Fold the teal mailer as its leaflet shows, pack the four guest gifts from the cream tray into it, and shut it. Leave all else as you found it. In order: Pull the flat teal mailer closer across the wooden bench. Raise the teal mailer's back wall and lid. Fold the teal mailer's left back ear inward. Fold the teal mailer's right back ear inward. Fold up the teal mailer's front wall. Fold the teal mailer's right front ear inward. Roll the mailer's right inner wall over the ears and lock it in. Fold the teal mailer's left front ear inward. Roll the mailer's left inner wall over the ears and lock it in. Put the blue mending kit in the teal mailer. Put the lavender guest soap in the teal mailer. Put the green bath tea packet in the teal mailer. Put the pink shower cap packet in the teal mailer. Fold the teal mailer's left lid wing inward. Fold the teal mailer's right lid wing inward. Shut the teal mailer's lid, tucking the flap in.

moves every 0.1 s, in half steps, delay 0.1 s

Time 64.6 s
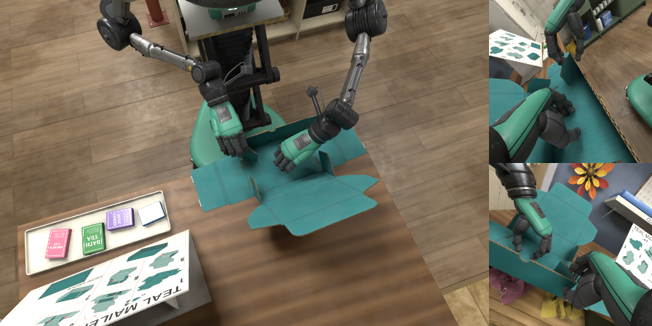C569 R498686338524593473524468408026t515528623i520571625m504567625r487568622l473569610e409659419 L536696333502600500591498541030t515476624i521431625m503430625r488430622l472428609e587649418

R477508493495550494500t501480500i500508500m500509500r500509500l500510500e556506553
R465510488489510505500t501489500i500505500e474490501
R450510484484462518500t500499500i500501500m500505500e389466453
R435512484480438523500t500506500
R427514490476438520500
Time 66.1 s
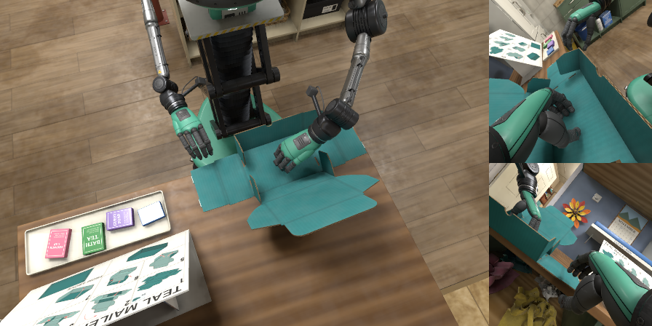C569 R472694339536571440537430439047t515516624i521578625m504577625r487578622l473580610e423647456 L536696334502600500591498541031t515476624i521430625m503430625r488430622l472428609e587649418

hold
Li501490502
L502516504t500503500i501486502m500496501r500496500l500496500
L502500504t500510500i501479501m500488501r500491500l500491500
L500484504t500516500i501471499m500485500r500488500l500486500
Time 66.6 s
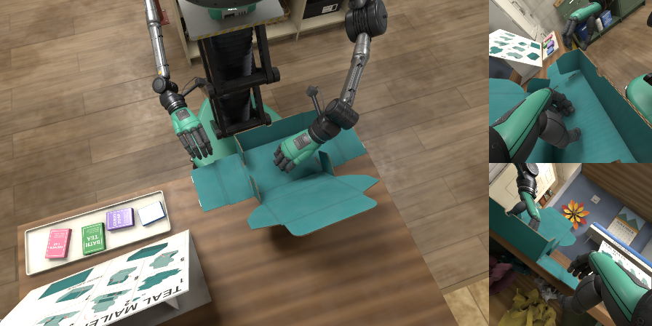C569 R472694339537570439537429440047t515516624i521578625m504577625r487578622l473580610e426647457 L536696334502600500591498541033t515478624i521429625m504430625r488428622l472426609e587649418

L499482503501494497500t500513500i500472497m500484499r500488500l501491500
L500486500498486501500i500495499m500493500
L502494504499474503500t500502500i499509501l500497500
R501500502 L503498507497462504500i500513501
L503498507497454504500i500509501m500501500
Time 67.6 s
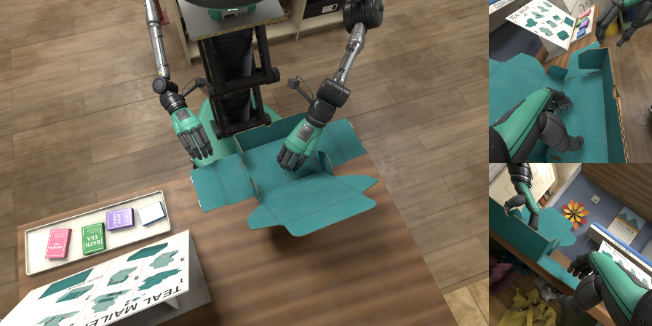C569 R472694339537571440537429440048t515515624i521578625m504578625r487579622l473581609e426647457 L537693336499600498559502580062t515492624i521415626m504414626r488414622l472412609e588653430

R505536511488500493500r500501500e555510500 L500512500500490500500
R510564517475502485500e593522491 L498522501
R516582524464504479500e586534471 L501530502
R516582524464504479500e550542452 L501530502
R507554514476504487500e520530462 L501526502
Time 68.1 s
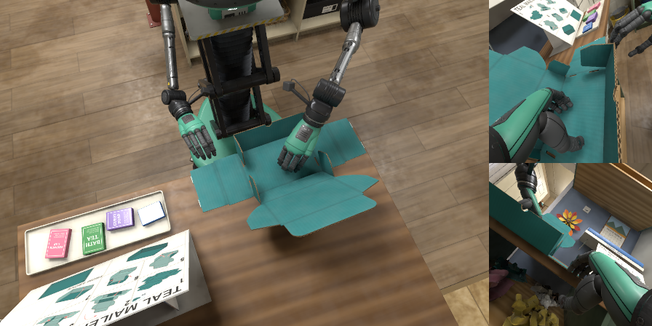C569 R475706342543554428527416453050t515515624i521579625m504579625r487580621l473582609e439651454 L537696336499600497554503584063t515492624i521415626m504414626r488414622l472412609e586654432

R502524504
hold
Lt500498501
Lt500497501
hold
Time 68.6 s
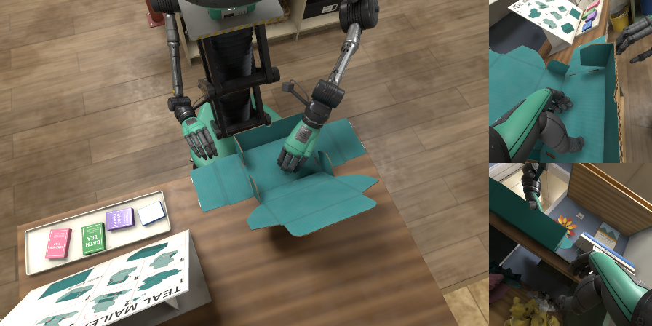C569 R475711343544547423523412459050t515515624i521579625m504579625r487580621l473582609e441655449 L536696336500600499554501584063t515493624i521415626m504414625r488414622l472412609e586654431

hold
R502498499
Lt500497501
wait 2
R510510475495500498500t500497500i500502500m500503500r500502500l500503500e490518474
R515520453491500495500e482532447
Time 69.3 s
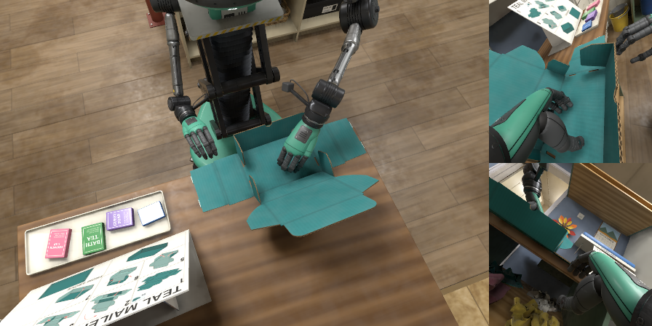C569 R475710343544547424523412459050t515515624i521579625m504579625r487580621l473582609e441654450 L536696336500600499554501584063t515492625i521415626m504414625r488414622l472412609e586654431

R516520448491500495500t500495500i500505500m500505500r500505500l500502501e478534440
R510510460493500494500t500498500i500502500m500502500r500502500l500501500e481522454 Lt500497500
R504488476494500496500t500495500i500505500m500505500r500505500l500504500e475508481
R499468487496498500500t500498500i500502500m500502500r500502500l500503500e465496501
R495454494500494500500t500494500i500506500m500507500r500506500l500506499e448488511
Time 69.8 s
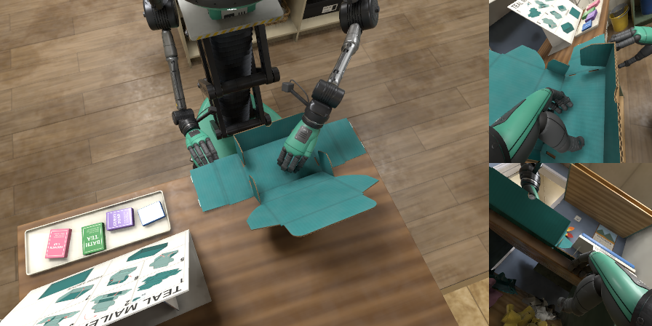C569 R478712334546539421519408465058t515510624i521584625m504583625r487584621l473586609e437661439 L536696336500600499554501584063t515493624i521415626m504414625r488414622l472412609e586654431

R495448494503488501500t500498500i500501500m500504500r500501500l500501500e434484509
R505444496510484506500t500494500i500506500m500511500r500507500l500503499e424478512 Lt500496501
R517442499517484512500t500499500i500502500m500506500r500502500l500500501e417470512
R527444501528484518500t500494500i500509500m500510500r500506500l500504499e412464506
R529448502535482519500t500496500i500508500l500504499e400464485
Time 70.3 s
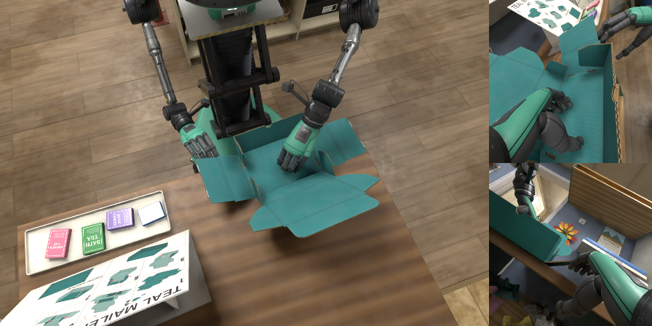C569 R478700334552546428527411463071t515504624i521588625m504592625r487591621l473591608e420656442 L536696336500600499554501584062t514492624i521415626m504414625r488414622l472412609e586654431

R523458498544478513500i500510500m500501500e386462450
R515470495548478504500m500497500e378458414 Lt502497500
R511478490551482496500i501505499
R511482490547488491500t500502500i501501499m500498500r500498500
R513484494540500490500i501497500m500497500l500498501
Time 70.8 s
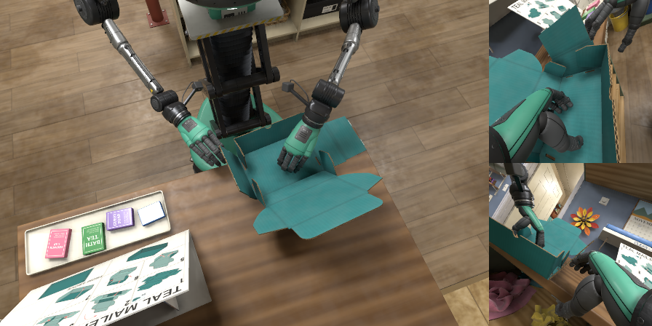C569 R484691335557572460542432439080t515500624i520596626m504594625r487594621l473595607e393646427 L536696336500600499554501584062t514491624i521415626m504414625r488414622l472412609e586654431

R517484499532516492500i501500500m500499500 Lt503497501
R522486501526532494500t500506500i500498500m500498500
R527486501525544497500t500501500i500498500
R528486502526550499500t500499500i500497500e619554599 Lt504497501
R528488502526552499500e640544595
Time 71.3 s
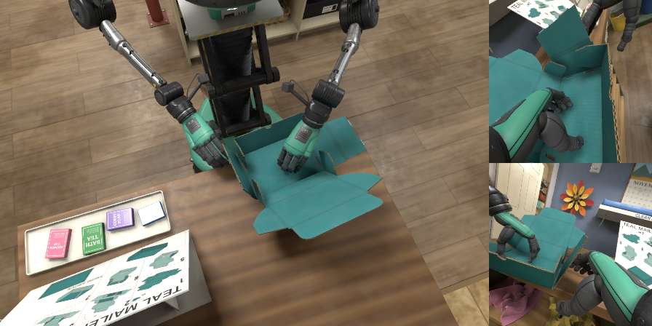C569 R488688335557577471525451417072t515505624i520592625m504592625r487592621l473593608e397648429 L536696335500600499554501584062t514491624i521415626m504415625r488414622l472412609e586654431

R523490502524546500500i501500500e630530574 Lt504498500
R521490501520538500500e601516545
R513496499511524499500e556508520
hold
R501502497i501501499
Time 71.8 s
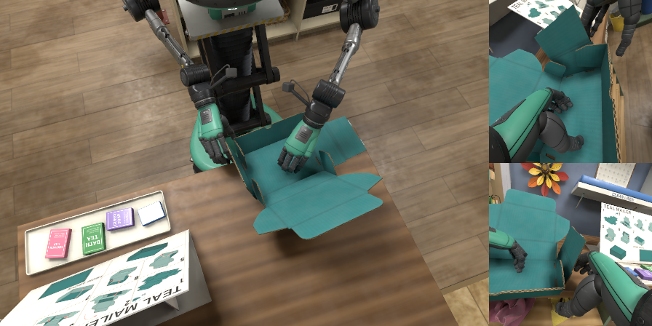C569 R493685336547582467492467406074t515502624i521590626m504592625r487592621l473593608e422655444 L537696335500600499554501584061t515491624i521415626m504415625r488414622l472412609e586654431

Lt504499501
Ri501501500
R506496493496500502500t500501500i500499500m500499500r500498500l500499500
R510492484491500500500e499506489
R518486476484500499500i500499500e494510478
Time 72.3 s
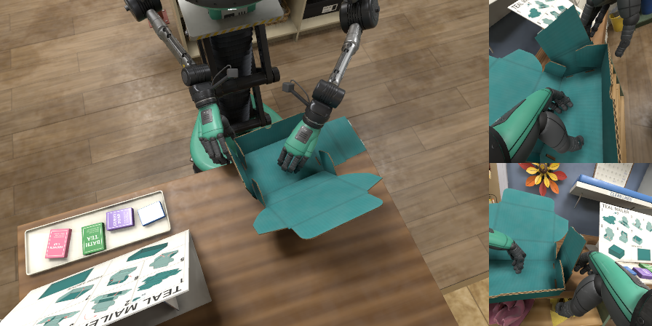C569 R493685336547582466492466406074t515502624i521591625m504591625r487592621l473592608e423655445 L537696335500600499554501584062t515491624i521415626m504415625r488414622l472412609e586654431

R518484472482500500500m500499500e492512473
R519484474482496500500i501500501e492512473
R518484478481494502500e485510472
R518486487478486506500i501501500r500501500l499501500e475506474
R515488495472478511500i501501500e469498481
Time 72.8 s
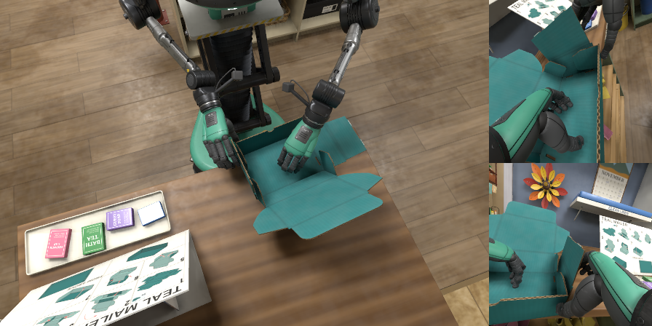C569 R497681330548576456493453412074t514502624i521590626m504590625r487590621l473592608e421658438 L537696335500600499554501584062t515491624i521415626m504415625r488414622l472412609e586654431

R515492499474470515500t502505501m500499500r500496500l500496501
R516496501484466517500t502510501i500497500m500498500r500494500l500494501
R513500500494472516500
R508500498500484509500 Lt505499501
Rm500499500
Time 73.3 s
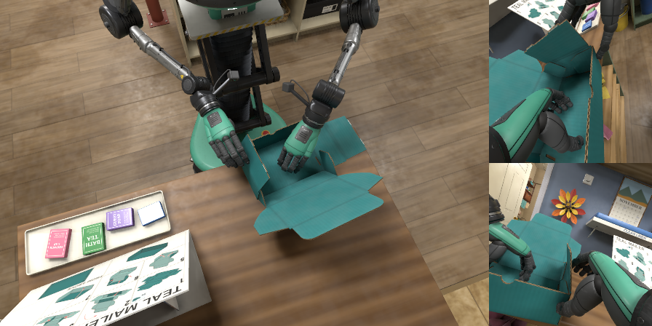C569 R500679330549574454519440422072t514503625i520591625m504589625r487586621l472587609e408657427 L536696335500600499554501584062t515491624i521415626m504415625r488414622l472412609e586654431

hold
hold
Rt501508500i501495501m500499500 Lt504499501
hold
hold
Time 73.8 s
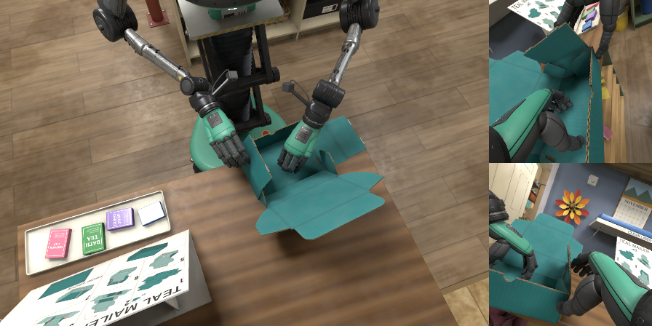C569 R500679330549575456521440423070t514504625i520591625m504588625r487585621l472587609e406656425 L537696335500600499554501584062t515491625i521415626m504415625r488414622l472412609e586654431

R513502499507486510500i501495500
R520504500513476518500
R514506498512478516500t501507500m500499500r500499500l500499500 Lt504499500
R508506498508490507500t501507500i502495500m500498500r500498500l500498500
Rt501507500i502495500r500497500
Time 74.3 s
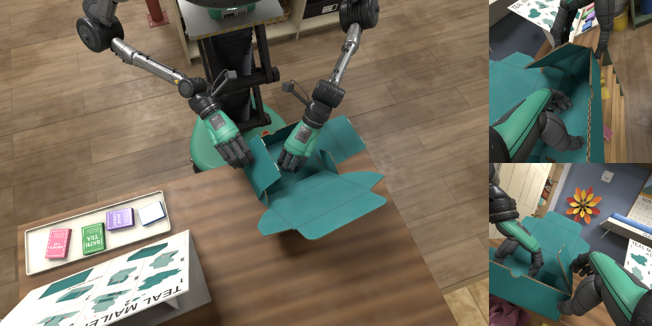C569 R502680330547581465534446423067t514506624i519590625m504587625r487585621l472587609e398653410 L536696335500600499554501584063t515492625i521415626m504415625r488414622l472412609e586654431

Rt501507500i501494500m500498500l500498500
Rt501508500r500498500
hold
Rt501506500 L500510504t501495500i500504500m500505500r500505500l500504500
Rt501504500i501495501 L501476506t500489500i500509500m500511500r500510500l500510500
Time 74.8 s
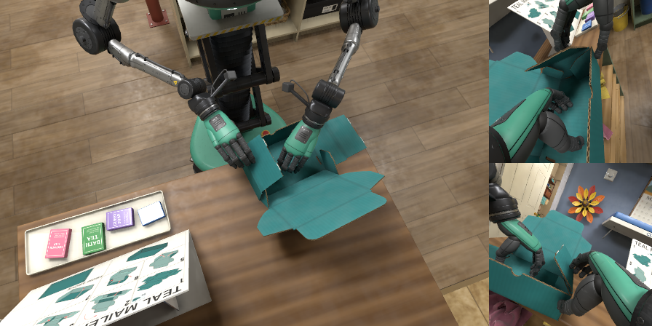C569 R502680330547581466535447423065t514507624i520590625m504585625r487582621l473584609e398653409 L537696335500600499554501584062t515492624i521415626m504415625r488414622l472412609e586654431

Rt501503500i501496501m500501500 L502438504t501496500i500501500m500501500r500505500l500506500
Ri501495500m500499500r500499500l500498500 L503406501496498502500t501481498i499509499m500505499r500505499l500505500
L503400505507490497500t502468492i499516497m500508498r500504499l500503500
Rt500501500i501496500m500499500 L506400517525472488500t499499500i500505500m500505500
Ri501496500r500499500 L513414523534464484500t499505502i500503501m500504501r500505500l500503500
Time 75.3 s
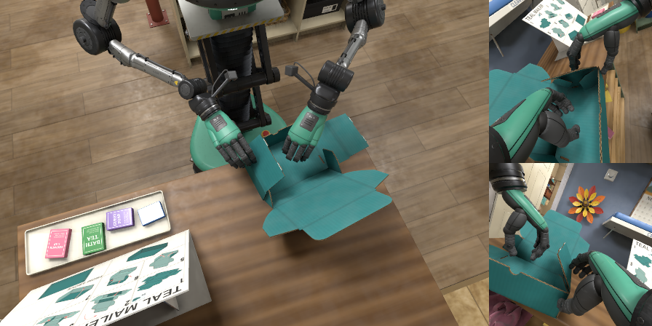C569 R502680330547581466535447423062t515509624i521589625m504584625r487581621l473582609e398653409 L537679337501600501550498586022t516465621i520431624m504426624r488424621l472422610e589652429

L520442519526472485500t499512503i500497501m500498501r500504500l500505500e489490452
Rr500499500 L531474510514494491500t500497500i500503500m500501500
L543492497502520499500t500501500i500501500l500502500
L550502485494544505500m500504500l500501500
Rt500498500i500498501m500503500r500503500l500501501 L556504474488562508500
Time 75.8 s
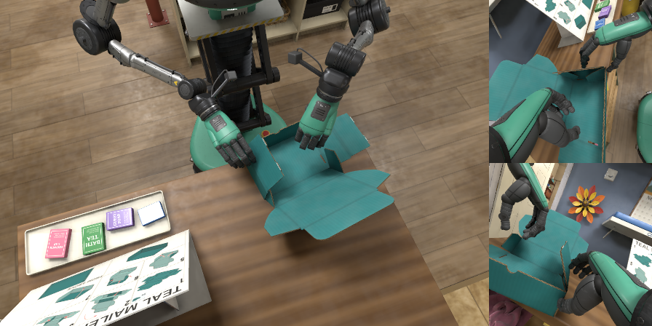C569 R502680330547581466535447423062t515509624i521588625m504584625r487580621l473582609e398653409 L544668340508599515544483588031t515474624i521430625m504427625r488429621l472427610e589649421

R500502500501500502500t500501500i500497501m500499500r500499500l500499500 L557504466485570509500
Rm500499500 L557504462483572510500
R500500500t500499500i500499500m500501500r500506500l500507500 L554506464484570508500
Rt500497500i500501500m500503500l500508500 L547504469486560507500
Rt500497500 L534502478489544505500
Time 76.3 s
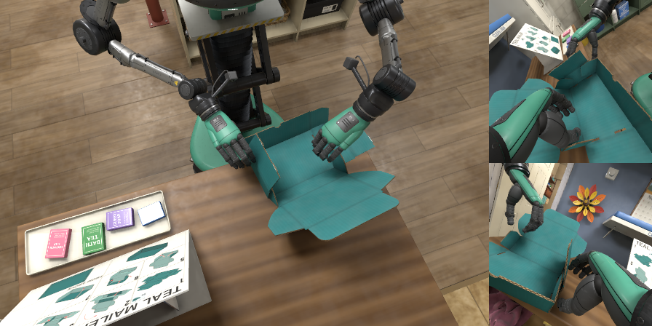C569 R502680330547582467536448422061t515509624i521586626m504585625r487583622l472587610e398653409 L558670331505600499587496549032t515477624i521430626m504430625r488429621l472427610e595643420

L516502488495524503500
hold
hold
hold
hold
